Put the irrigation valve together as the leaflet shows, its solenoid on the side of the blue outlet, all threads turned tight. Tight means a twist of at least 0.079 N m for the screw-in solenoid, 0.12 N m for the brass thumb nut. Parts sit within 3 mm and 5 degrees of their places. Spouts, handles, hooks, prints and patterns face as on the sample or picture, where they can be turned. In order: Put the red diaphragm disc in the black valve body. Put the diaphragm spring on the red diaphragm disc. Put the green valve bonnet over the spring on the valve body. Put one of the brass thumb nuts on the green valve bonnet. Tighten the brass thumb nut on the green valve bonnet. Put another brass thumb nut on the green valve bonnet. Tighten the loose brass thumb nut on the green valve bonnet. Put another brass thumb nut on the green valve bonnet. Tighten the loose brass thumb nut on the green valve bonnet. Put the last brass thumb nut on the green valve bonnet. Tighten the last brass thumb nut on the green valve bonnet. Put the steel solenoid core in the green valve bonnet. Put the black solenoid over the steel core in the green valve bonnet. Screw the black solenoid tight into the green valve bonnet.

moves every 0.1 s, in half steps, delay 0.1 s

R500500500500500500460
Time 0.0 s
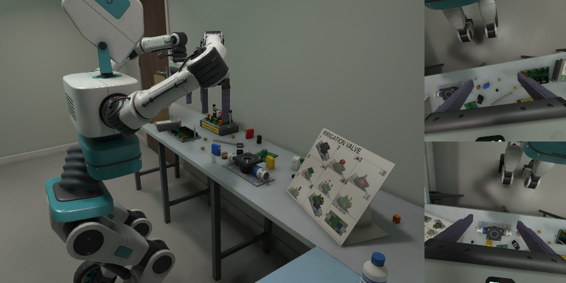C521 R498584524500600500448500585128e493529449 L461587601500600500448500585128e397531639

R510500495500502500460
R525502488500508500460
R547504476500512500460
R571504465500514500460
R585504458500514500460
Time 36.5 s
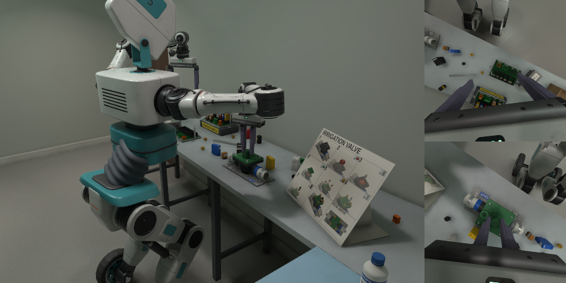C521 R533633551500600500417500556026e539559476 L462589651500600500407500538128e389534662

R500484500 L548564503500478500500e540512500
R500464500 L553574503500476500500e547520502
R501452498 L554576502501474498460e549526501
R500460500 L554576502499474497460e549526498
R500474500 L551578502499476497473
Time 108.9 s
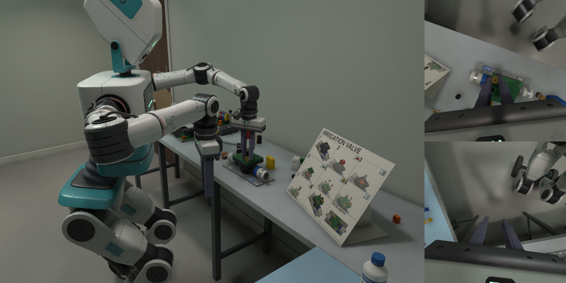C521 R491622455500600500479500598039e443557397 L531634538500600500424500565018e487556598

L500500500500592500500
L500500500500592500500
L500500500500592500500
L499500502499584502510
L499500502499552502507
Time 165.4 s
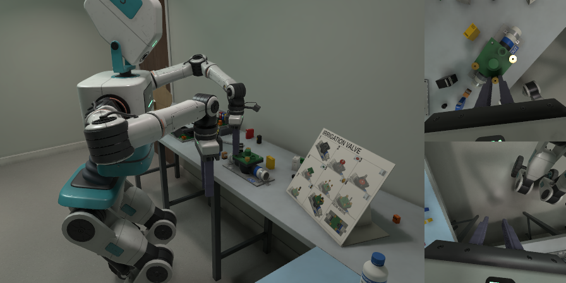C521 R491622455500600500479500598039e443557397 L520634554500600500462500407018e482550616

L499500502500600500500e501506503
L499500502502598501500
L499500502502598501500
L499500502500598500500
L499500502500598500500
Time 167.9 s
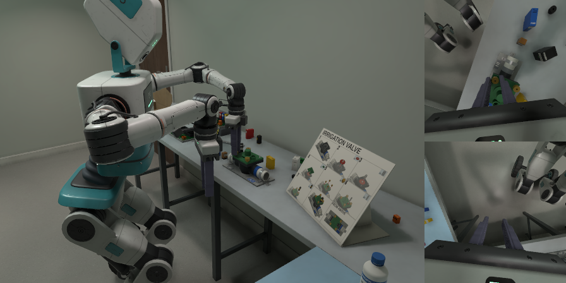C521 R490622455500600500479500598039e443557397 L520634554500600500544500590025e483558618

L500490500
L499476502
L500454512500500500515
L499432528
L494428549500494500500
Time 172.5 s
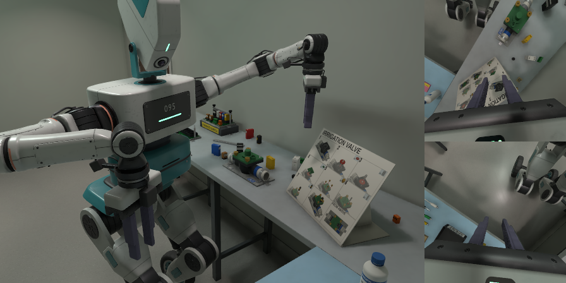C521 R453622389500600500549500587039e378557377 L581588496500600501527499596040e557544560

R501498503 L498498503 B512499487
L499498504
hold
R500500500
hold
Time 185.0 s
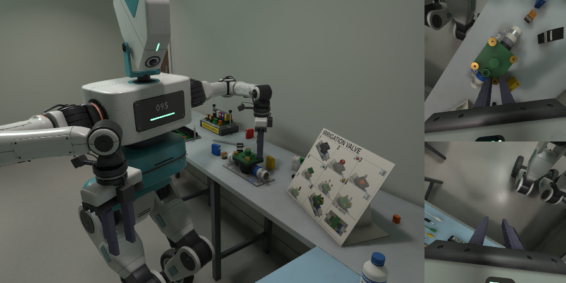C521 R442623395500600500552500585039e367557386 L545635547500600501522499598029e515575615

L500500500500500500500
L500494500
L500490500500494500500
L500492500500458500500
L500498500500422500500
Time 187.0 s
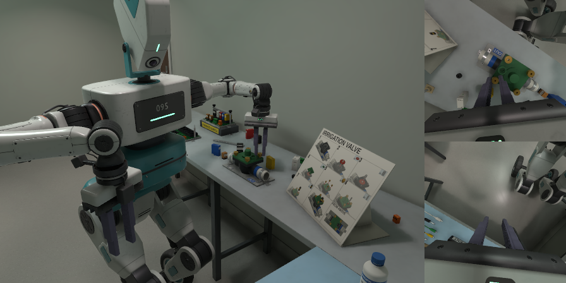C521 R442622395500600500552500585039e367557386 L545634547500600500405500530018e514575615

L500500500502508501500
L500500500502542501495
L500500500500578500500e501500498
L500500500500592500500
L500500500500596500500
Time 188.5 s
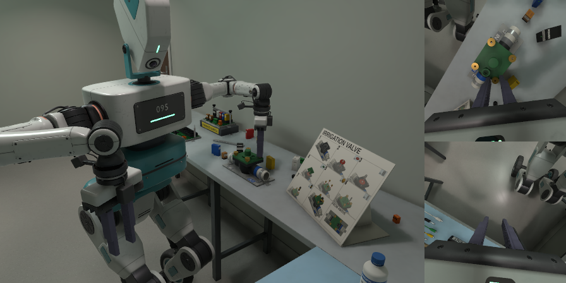C521 R442622395500600500552500585039e367558386 L545634547500600500516500599025e515575615

L500498500500408500500
L500500500500404500500
L500500500500404500500e500504500
L501500498500404500500
L500500500500404500500
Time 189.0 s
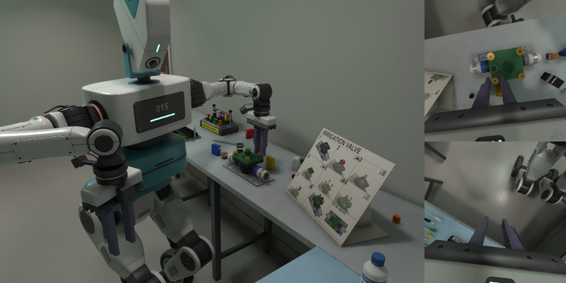C521 R442622395500600500552500585039e367557386 L545634547500600501433500574025e515575615

L500500500500410500500
L500500500498444499500
Le494508501
hold
L500500500500500500489
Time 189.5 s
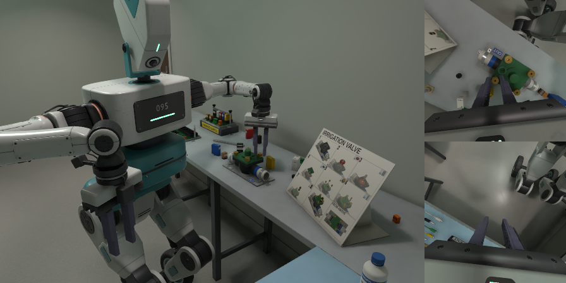C521 R442622395500600500552500585039e367557386 L545634547500600500405500530025e514575615

hold
hold
hold
hold
hold
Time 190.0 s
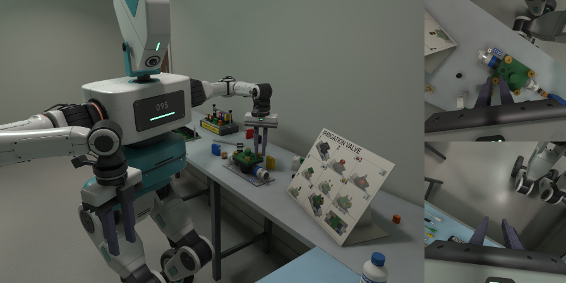C521 R442622395500600500552500585039e367557386 L545634547500600500405500530018e514575615

hold
L500500500500500500495
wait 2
L500500500500542500500
L500500500500584500500
L500500500500596500500e500502500
L500500500500596500500
L500500500502596501500
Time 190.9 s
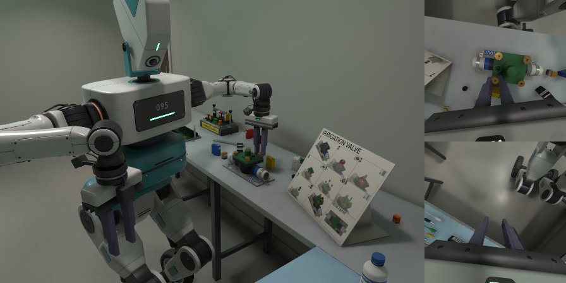C521 R442623395500600500552500585039e367557386 L545634547500600500438500579018e514575615

L500500500502596501500e503502499
L500500500500596500500
L500500500500588500510
L500500500500554500507
L500500500500518500500
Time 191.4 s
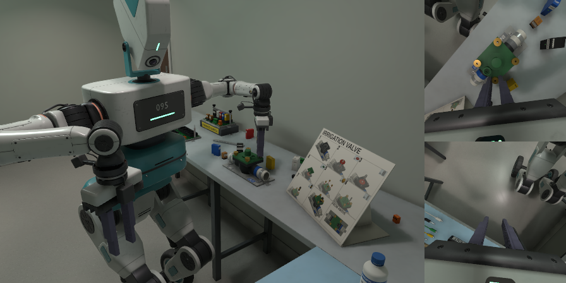C521 R442622395500600500552500585039e367557386 L545634547500600500519500598018e515575615

hold
L500500500500494500500
L500500500500460500500
L500500500500422500500e500506500
L500500500500406500500
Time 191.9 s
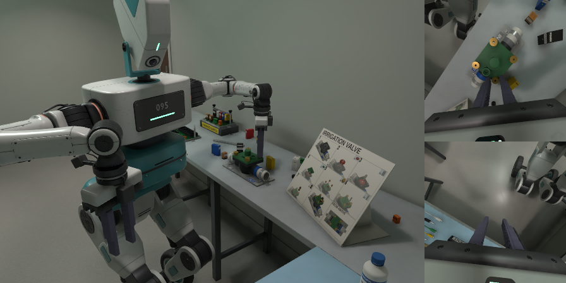C521 R442622395500600500552500585039e367557386 L545634547500600500501500600025e515575615

L500500500500404500500
L500500500500404500500e499504502
L500500500500404500500
L500500500500404500500
L500500500500410500500
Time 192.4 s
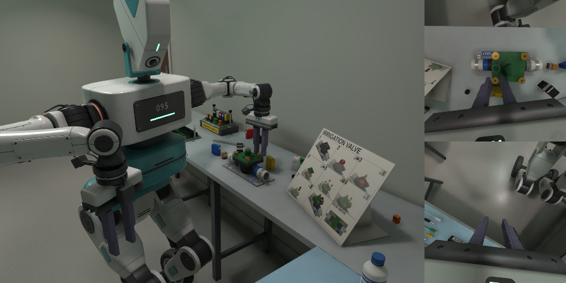C521 R442622395500600500552500585039e367557386 L545634547500600501421500561025e515575615

L500500500500444500500
hold
hold
L501500498500500500489
hold
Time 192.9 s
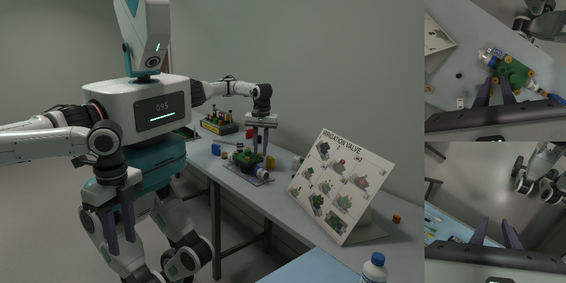C521 R442622395500600500552500585039e367557386 L545634547500600501405500531025e515574615

L500500500
hold
hold
hold
L500500500500506500495
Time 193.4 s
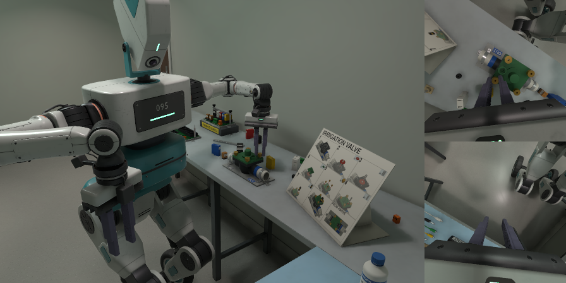C521 R442622395500600500552500585039e367557386 L545634547499600501405499531019e515574615

L500500500498542499500e496506502
L500500500498578499500
L500500500500592500500e501502498
L500500500500596500500
L500500500500596500500
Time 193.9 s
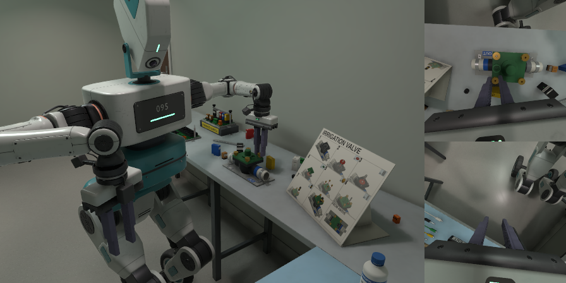C521 R442622395500600500552500585039e367557386 L545634547500600500445500584019e515575615

L500500500500596500500e502502497
L500500500500596500500
L500500500500590500510
L500500500500556500507
hold
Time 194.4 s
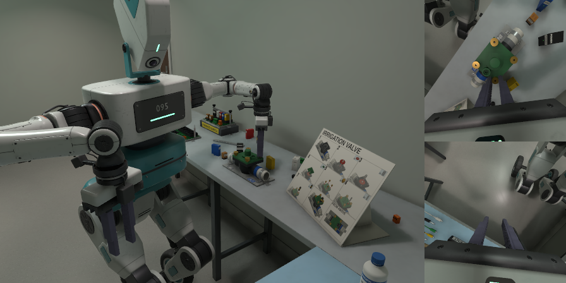C521 R442622395500600500552500585039e367557386 L545634547500600500521500598019e515574615

L501500498500502500500
hold
L500500500
L499500502500492500500
L499500502500458500500e498510499
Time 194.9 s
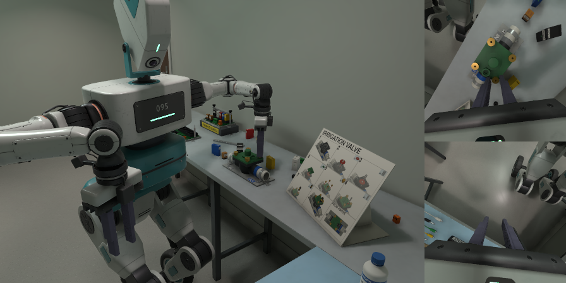C521 R442622395500600500552500585039e367557386 L545634547500600500520500598026e515574615

L500500500500422500500
L500500500500408500500
L500500500500406500500
L500500500500404500500e500502500
L500500500500402500500
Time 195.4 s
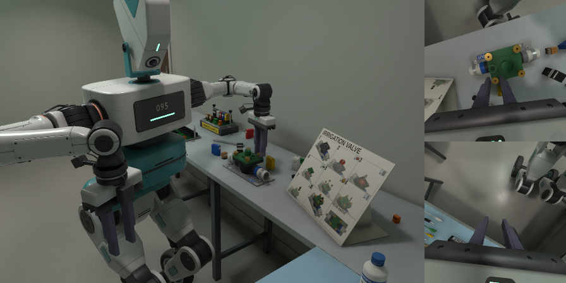C521 R442623395500600500552500585039e367557386 L545634547500600500440500580026e515575615

L500500500500404500500
L500500500500412500500e501500498
L500500500500444500500
hold
hold
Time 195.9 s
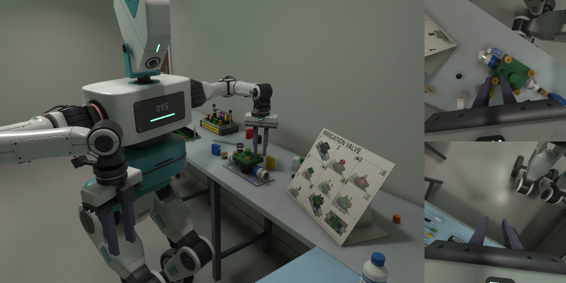C521 R442622395500600500552500585039e367558386 L545634547500600500405500531026e515575615

L500500500500500500489
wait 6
L500500500500500500495
hold
hold
L500500500500542500500
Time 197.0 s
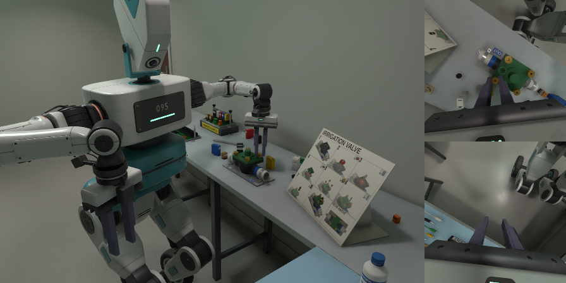C521 R442622395500600500552500585039e367558386 L545634547500600500405500530019e515575615

L500500500500582500500e501502498
L500500500500596500500
L500500500500596500500
L500500500500596500500e501500498
L500500500500596500500
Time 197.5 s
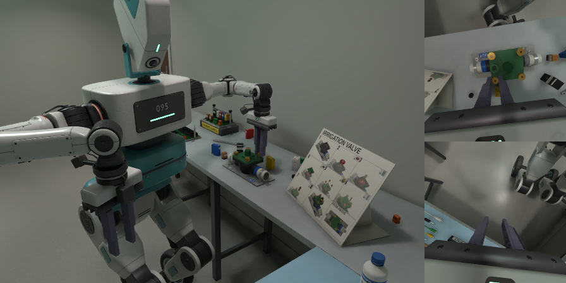C521 R442622395500600500552500585039e367558386 L545634547500600500462500592019e515575615

L500500500500596500500
L500500500500590500510e501502498
L500500500500556500507
hold
hold
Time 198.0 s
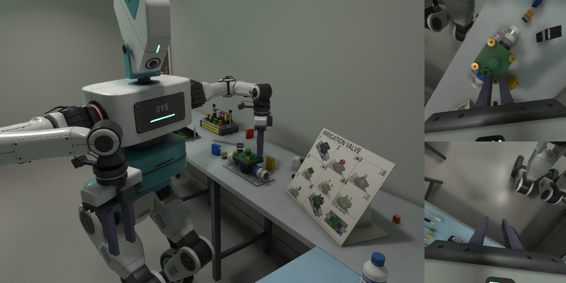C521 R442622395500600500552500585039e367558386 L545634547500600500523500597026e515575615

hold
hold
L500500500500494500500
L500500500500458500500
L500500500500422500500
L500500500500408500500e501502498
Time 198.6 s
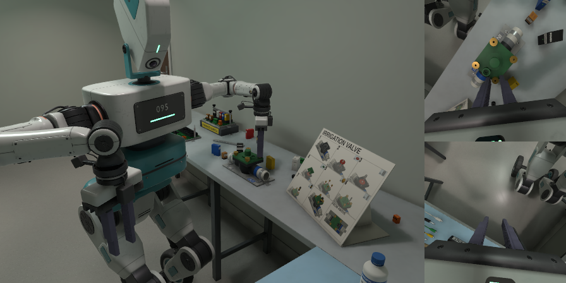C521 R442622395500600500552500585039e367558386 L545634547500600500500500600026e515575615

L500500500500404500500
L500500500500402500500
L500500500500404500500e500502500
L501500498500404500500
L500500500500410500500
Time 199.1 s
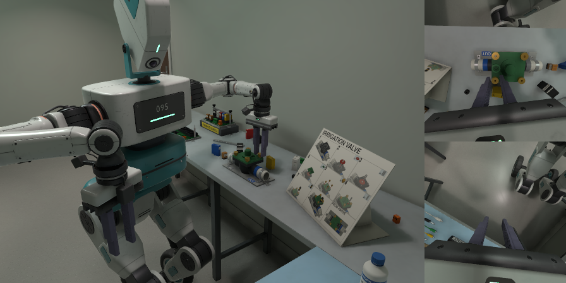C521 R442622395500600500552500585039e367558386 L545634547500600501420499561026e515575615

L500500500500446500500
L500500500498482499500
hold
L500500500500500500489
hold
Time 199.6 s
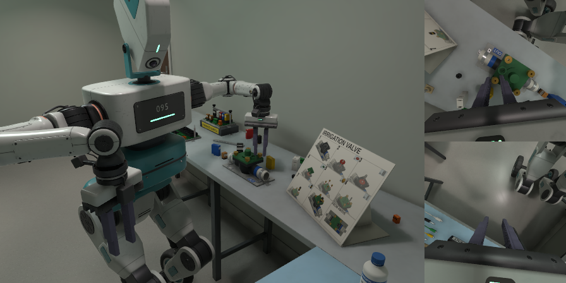C521 R442622395500600500552500585039e367558386 L545634547500600500405500530026e515574615

hold
hold
L500500500500508500500e501506498
L500500500500542500500e501506498
L500500500500578500495
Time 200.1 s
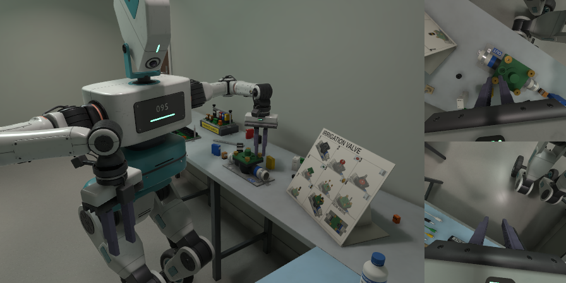C521 R442622395500600500552500585039e367558386 L545634547500600500407500537019e515575615

L500500500500594500500
L500500500500596500500e501500498
L500500500500596500500
L500500500500596500500
L500500500500596500500e498506499
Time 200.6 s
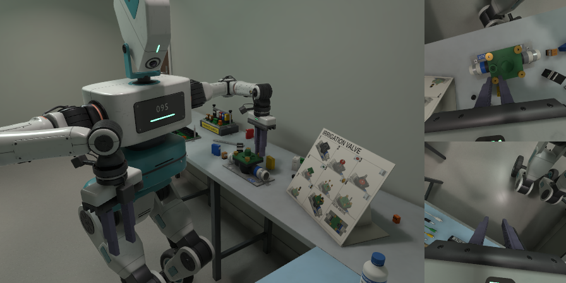C521 R442622395500600500552500585039e367558386 L545634547500600500471500596019e515574615

L500500500500588500510
L500500500500554500507
L500500500500520500500
hold
L500500500500492500500
